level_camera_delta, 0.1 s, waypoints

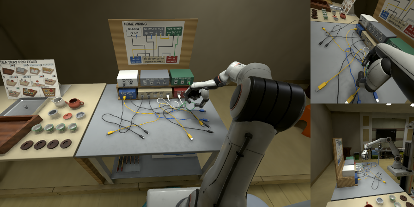R 234 529 573, -20 96 -21, -73 0 68, 10, tips 24 44 155, 25 89 157, 9 61 105, -14 57 94, -30 55 84. Base. Head -2 42. Camera 651, 0 67 74, 100 0 0

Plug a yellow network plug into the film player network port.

R486512464498463500501t500500500i500500500m500500500r500500500l500500500 B500500500 E496499
